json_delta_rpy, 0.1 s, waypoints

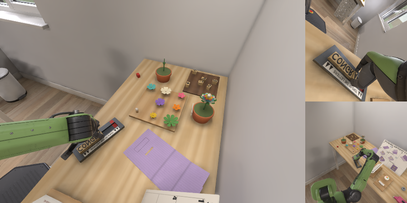R 532 -437 33, 34 -15 -93, 13 99 -11, 11, tips 15 28 124, 15 65 125, 6 44 65, -10 42 57. Base. Camera 416 -800 565, 54 40 -74, 59 -81 -1

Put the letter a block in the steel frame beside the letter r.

{"arm": {"position": {"x": -0.9, "y": 0.1, "z": -1.3}, "rotation": {"roll": 0.2, "pitch": -0.3, "yaw": 0.0}, "grip": 0.00, "thumb": {"thumb_x": 1.1, "thumb_y": 7.5, "thumb_z": -2.1}, "index": {"index_x": 0.6, "index_y": -5.5, "index_z": -1.1}, "middle": {"middle_x": 0.0, "middle_y": 0.1, "middle_z": 0.0}, "ring": {"ring_x": 0.0, "ring_y": -1.3, "ring_z": 1.0}}, "base": {"forward": -0.4, "left": 0.0, "turn_left": 0.0}}
